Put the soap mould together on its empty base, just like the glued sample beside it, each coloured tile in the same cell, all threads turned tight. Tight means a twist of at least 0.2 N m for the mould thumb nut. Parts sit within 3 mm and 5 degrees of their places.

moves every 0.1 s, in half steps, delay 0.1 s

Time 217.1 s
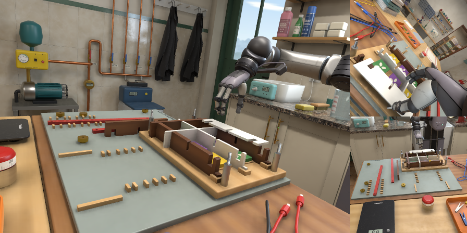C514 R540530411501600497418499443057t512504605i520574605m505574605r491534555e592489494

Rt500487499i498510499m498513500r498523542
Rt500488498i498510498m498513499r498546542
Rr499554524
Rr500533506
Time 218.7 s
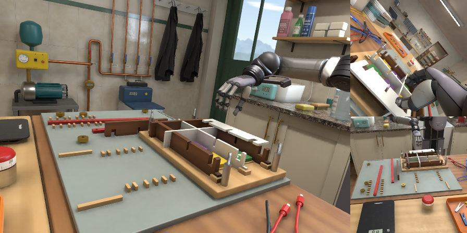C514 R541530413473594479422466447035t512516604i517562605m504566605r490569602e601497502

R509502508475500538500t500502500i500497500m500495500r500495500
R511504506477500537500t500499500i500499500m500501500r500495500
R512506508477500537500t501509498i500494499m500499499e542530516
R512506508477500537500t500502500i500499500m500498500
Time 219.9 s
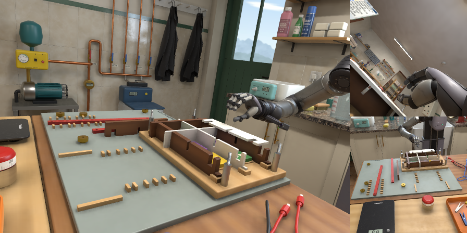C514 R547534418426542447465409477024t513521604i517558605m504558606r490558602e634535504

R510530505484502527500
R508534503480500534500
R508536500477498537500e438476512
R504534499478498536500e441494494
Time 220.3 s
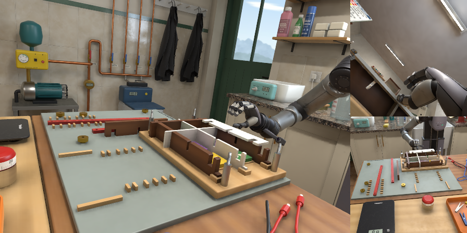C514 R548539419419522445481402488024t513521604i517558605m504558606r490558602e638541500

R500530497481498530500
R499522496487500522500
R499512496492500512500
hold
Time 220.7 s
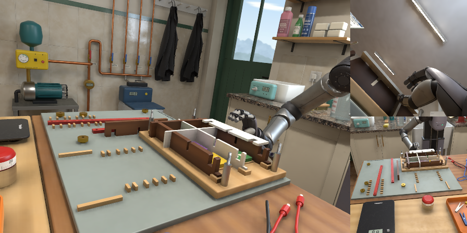C514 R548544418418502443499400499024t513521604i517558605m504558606r490558602e629542498

hold
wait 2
R495500494
R487500488
R480500483
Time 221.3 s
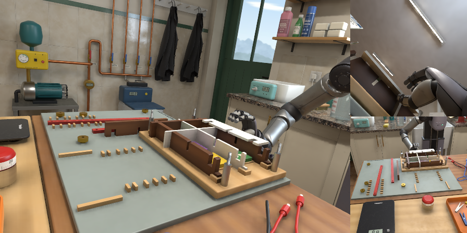C514 R548544418418500443500400500024t513521604i517558605m504558606r490558602e628543497

R476498482
R477498483
R481498485
hold
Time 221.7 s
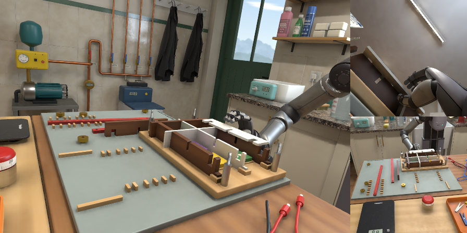C514 R544544415418500443500400500024t513521604i517558605m504558606r490558602e625544494

R495500494
R500500497
hold
hold
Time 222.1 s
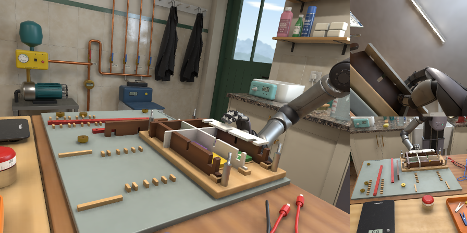C514 R542544414418500443500400500024t513521604i517558605m504558606r490558602e624545493

Rt501511500i500492500r500490500
hold
Ri500492500
Ri500494500
hold
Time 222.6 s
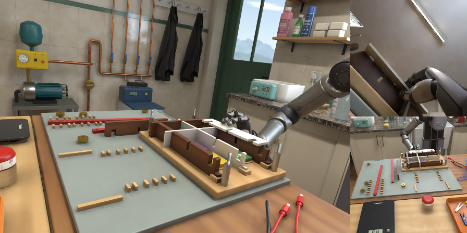C514 R542544414418500443500400500011t513530605i517550606m504558606r490549602e624545493

Rt500502500
Rt499503500i500498499
Rt499503499i500497498
Rt499504499
Rt499504498i500496498
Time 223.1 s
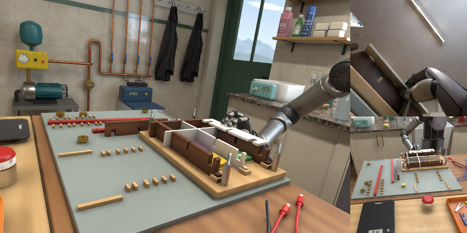C514 R542544414418500443500400500008t513532605i518547605m504558606r490548602e624545493

hold
Rt499504498i500495499
hold
hold
R500492497
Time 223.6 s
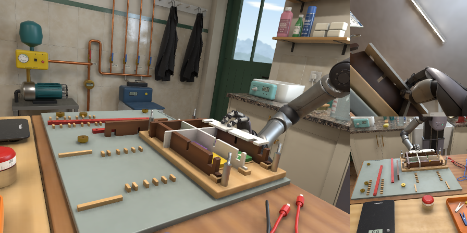C514 R542544414418500443500400500008t512532604i518547605m504558606r490548602e624545493

R500484497
R501472499
R501466499
R501466499
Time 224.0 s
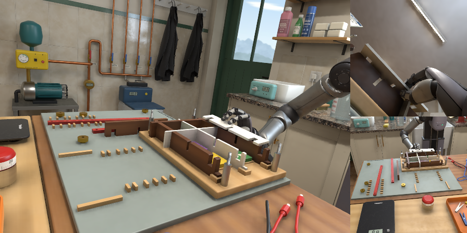C514 R542541414418500443500400500008t512531604i518546605m504558606r490549603e624544494

R501472499
R501482499
Re506504497
hold
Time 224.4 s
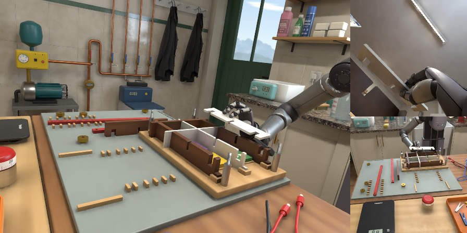C514 R543537414418500443500400500008t512531604i518546605m504558606r490549603e624543495

hold
hold
hold
Re481482512
Re464462519
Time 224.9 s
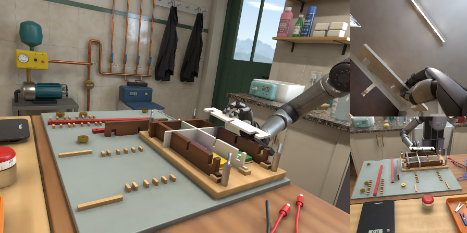C514 R542536414418500443500400500008t512531604i518546605m504558606r490549603e625544495

Re449450521
Re447446518
R499498499501500499500e448448514
R497490497506502492500
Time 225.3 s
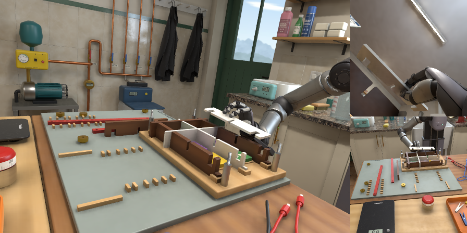C514 R543536414418500443500400500008t512531604i518546605m504558606r490549603e617536498

R496478496511502485500
R495468491516502475500
R492460488520502469500
R492460485519502464500
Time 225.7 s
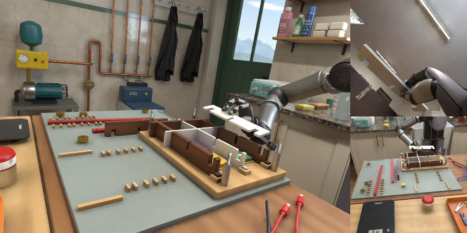C514 R541534414418510444492401495008t512531604i518546605m504558606r490549603e613527501

R492464483516502461500e475424517
R494470481509506459500e474438507
R494478481505508458500
R494484481502512458500
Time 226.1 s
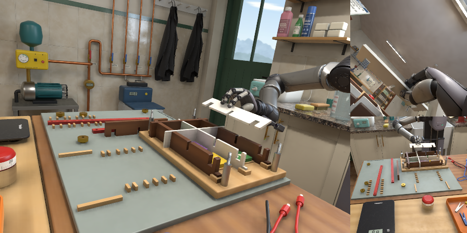C514 R540528412422534448469406485008t512531604i518546605m504558606r490549603e609515505

R492488483500514457500e455432486
R492490483500516457500e439404471
R491492484501518459500e440378463
R491494484502520460500e446380454
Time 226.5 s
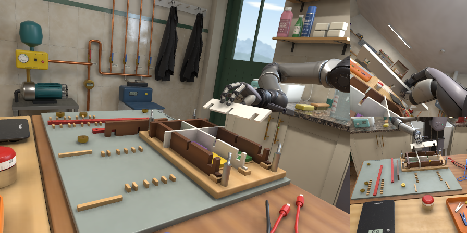C514 R539526409430554454444418488008t512531604i518546605m504558606r490549603e601503502

R489492485501522462500
R491492484502522463500
R492492483504524462500
R492492483504524462500
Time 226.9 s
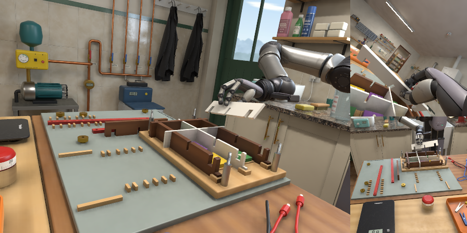C514 R537526407440570462425434495008t512531604i518546605m504558606r490549603e593483494

R492492483503526465500
R492492483503526465500
R492494483505528466500
R494496484503530468500
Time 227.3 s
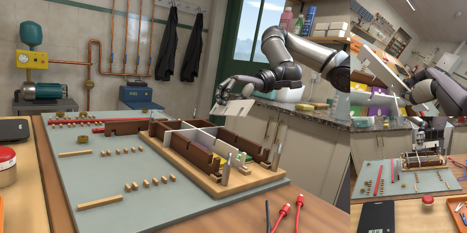C514 R536525404452583472412452507008t512531604i518546605m504558606r490549603e589471483

R495496483503532470500
R495496483504532472500
R495498483504534472500
R495498483504534475500
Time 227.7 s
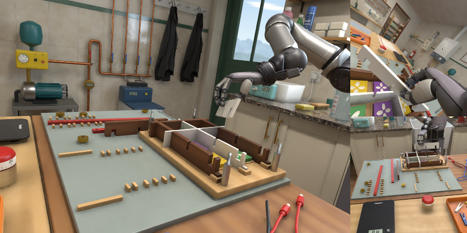C514 R535525401465592482408469524008t512531604i518546605m504558606r490549603e587463472

R498500483503536476500
R498502483504538478500
R498502483504538480500
R498502483504538483500
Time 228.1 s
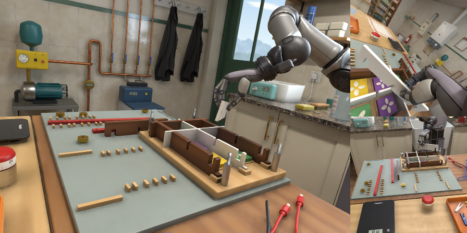C514 R534525399477597491412483544008t512531604i518546605m504558606r490549603e585459460

R499502484505540485500
R501504486505540485500
R502504485504542486500
R501506483505542488500
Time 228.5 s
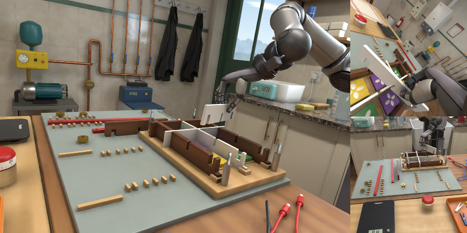C514 R534526396486599499424490564008t512531604i518546605m504558606r490549603e583460449

R501506483506542489500
R501506483508540491500
R502508485506540492500
R503516489505530493500
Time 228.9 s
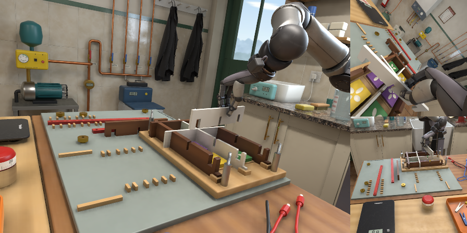C514 R534528394494600505442493581008t512531604i518546605m504558606r490549603e582463437

R505524493503518497500
R503520497501508499500
hold
hold
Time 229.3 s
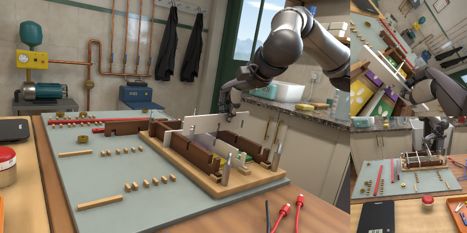C514 R534531392498600508454492589008t512531604i518546605m504558606r490549603e581467431

hold
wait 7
R504504499496498501500
R506512500493496501500
R504520502493496501500
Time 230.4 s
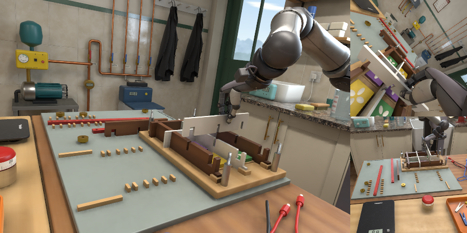C514 R534532392498600507454493589008t512531604i518546605m504558606r490549603e581467431

R504524502
R503526500497500500500
R503526500
R503526500499500501500
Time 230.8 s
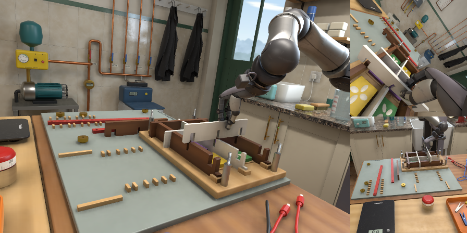C514 R534536393498600504453496588008t512531604i518546605m504558606r490549603e580468433

R503528500
R503530500
R503530497
R503528497
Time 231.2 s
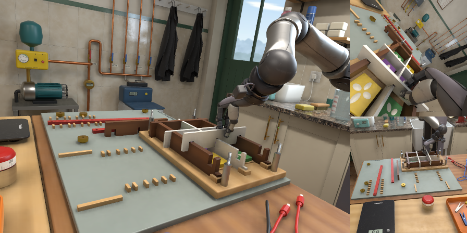C514 R534542393498600503453496588008t512531604i518546605m504558606r490549603e579470433

R503524500
R503514500
hold
hold
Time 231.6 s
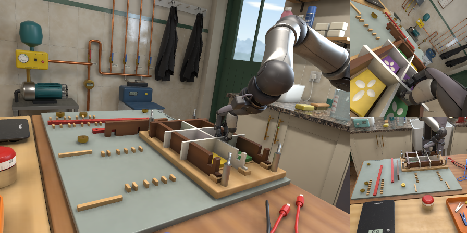C514 R534547393498600503453496588008t512531604i518546605m504558606r490549603e578473432

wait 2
R501496499t500501500i500501500
R501494499t500499500i500499500r500499500
R501492499t500498500i500501500m500502500r500502500
R503490500t500497500i500502500m500503500r500503500
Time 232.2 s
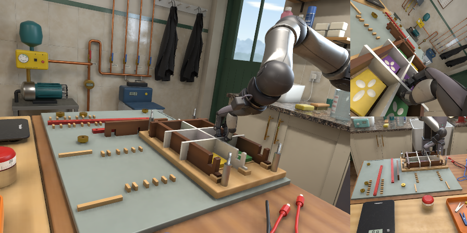C514 R534547393498600503453496588009t512530604i518547605m504558606r490549603e578473432

R504478499t500497500i500504500m500505500r500505500
R504462499t500493500i500511500m500506500r500509500
R501442499t501493500m500502500
R503430500m500498500
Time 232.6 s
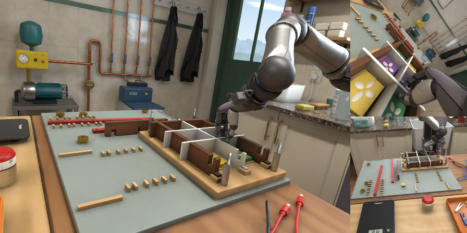C514 R535543392498600503453496588018t512526604i518551605m503563606r489554603e579471432

R503432500m500494500
R503444500
R501464499
hold
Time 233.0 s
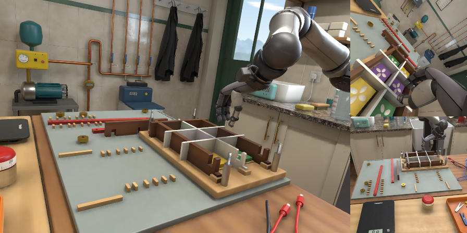C514 R535532393498600503453496588025t513521604i518558605m503559606r489559603e581466434

hold
hold
B501499500
B506492500
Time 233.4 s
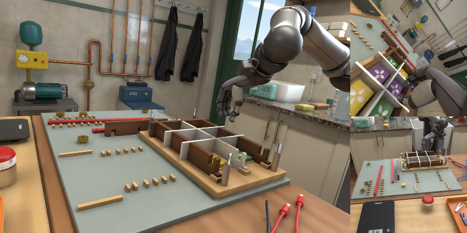C514 R534530393498600503453496588024t513521604i518558605m504558606r489559603e581465434

B514480499
B522468498
B527462498
B527462498
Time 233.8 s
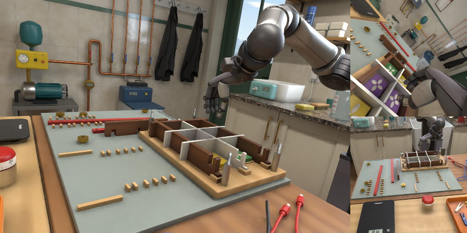C514 R524530397497600503453496588024t513521604i518558605m504558606r489559603e572465438

B523468499
B514480499
hold
hold
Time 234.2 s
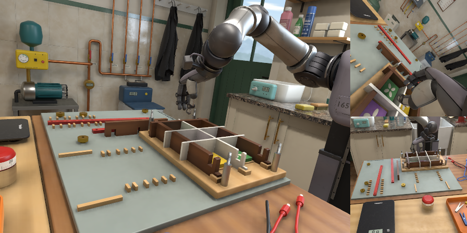C514 R509531404498600503454497588024t513521604i518558605m504558606r489559603e557465444

hold
hold
hold
hold
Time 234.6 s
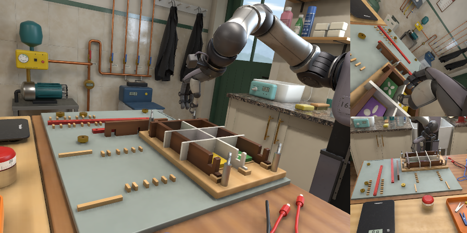C514 R510530403498600503453496588024t513521604i518558605m504558606r489559603e557465444

hold
hold
R491502511499498501500i500499500m500499500r500499500
R476506527496498504500
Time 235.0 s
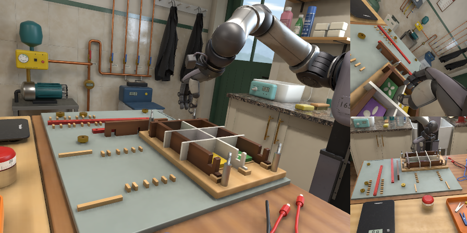C514 R510530403498600503453496588024t513521604i518558605m504558606r489559603e557465444

R453514553492494509500
R434520573489492512500
R420524588488490513500
R416526592488490513500
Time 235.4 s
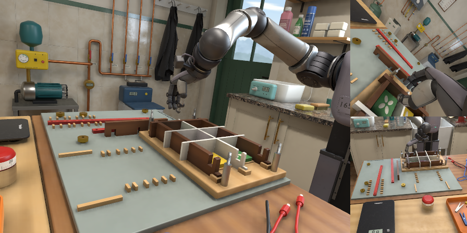C514 R500533413492600498450498587023t513521604i518557605m504557606r490558603e556466452

R420532588489492515500
R429538580491492514500
R453544553492494509500
R477542526
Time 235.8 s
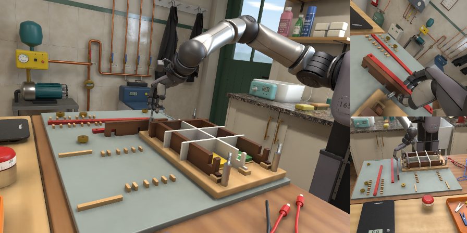C514 R486539428485598490446500584023t513521604i518557605m504557606r490558603e554470464

R495530507
hold
hold
hold
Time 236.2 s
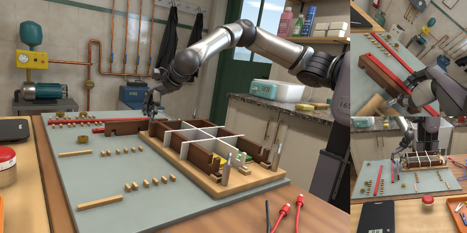C514 R484545430484598489445500584023t513521604i518557605m504557606r490558603e553473465

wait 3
R500512497
R496526496
R495538494
R493538495
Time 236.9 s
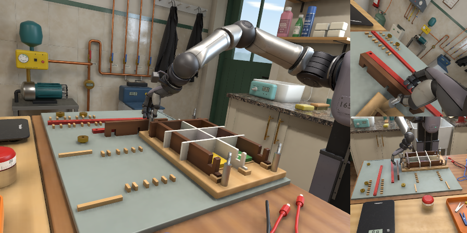C514 R483548429484598489445500583023t513521604i518557605m504557606r490558603e553474464

R497524497
hold
hold
hold
Rt501510500i500492500r500491500
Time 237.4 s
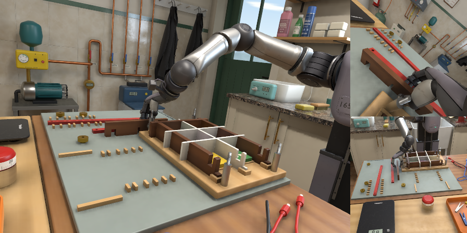C514 R482552429484598489445500584023t513521604i518557605m504557606r490558603e552477462

R501500499
Ri500492500
hold
Rt500504500i499494499r500498499
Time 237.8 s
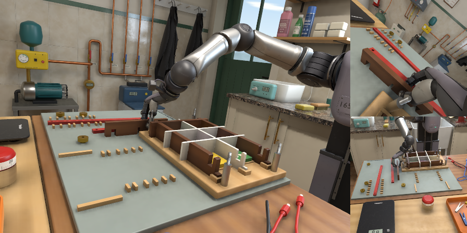C514 R482552429484598489445500584013t513529605i518551606m504557606r489551603e552477462

Rt500506499i499492498r500497498
Rt500508498i499491497r500496497
Rt500511497i499490497
Rt500513496i499490496
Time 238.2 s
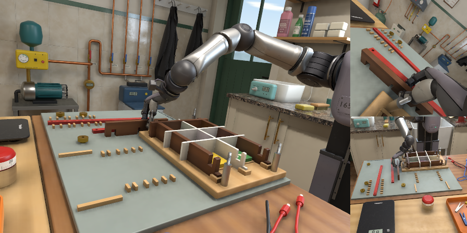C514 R482552429484598489445500583012t513528605i518548606m504557606r489549602e552477462

Rt500515494i499492496r501498500
hold
hold
hold
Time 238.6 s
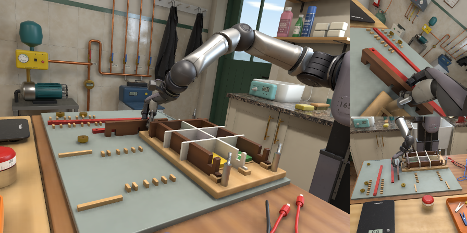C514 R482552429484598489445500583011t513530605i517549605m504557606r490550602e552477462

R503480500
R503460500
R503428500
R504406499
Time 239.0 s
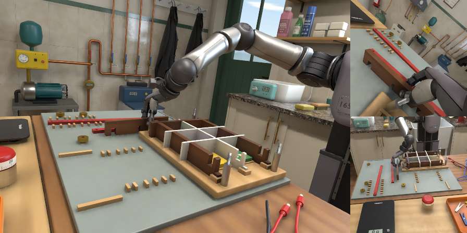C514 R482550429484598489445500583011t512530604i516550605m504557606r490549602e552476463

R512394492
R522396483
R548420460501502501500
R573448440
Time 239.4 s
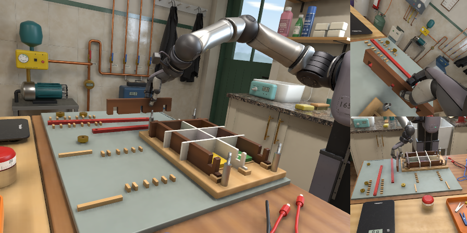C514 R484533428484598489445501584011t512530604i516550605m504557606r490549602e555469465

R592474423
R601490418501500501500
R602496417
R602498417499500501500
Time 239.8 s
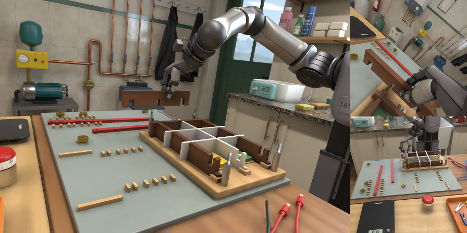C514 R498526416483598490446499584011t512530604i516550605m504557606r490549602e558462462

R602498417499500501500
R602500417
R602500417
R602500417501500501500
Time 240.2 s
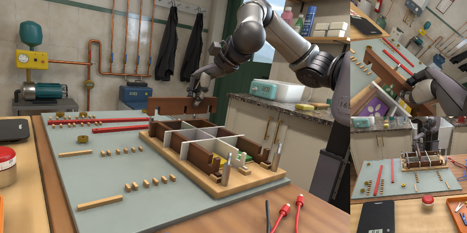C514 R516526401481598489446499584011t512530604i516550605m504557606r490549602e560458453

R602498417
R602500417
R598508421499500501500
R588518427
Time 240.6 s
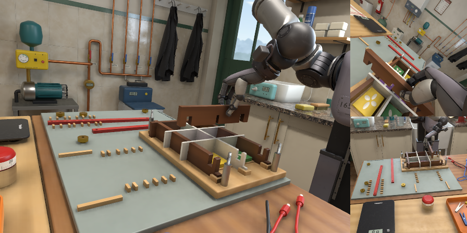C514 R535526386480598490446498584011t512530604i516550605m504557606r490549602e564456440

R559528452
R530536476
R509528495
hold
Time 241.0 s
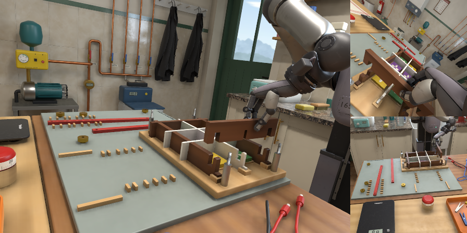C514 R546531376480597489446498584011t512530604i516550605m504557606r490549602e567458429

hold
hold
hold
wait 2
R501504499500496500500
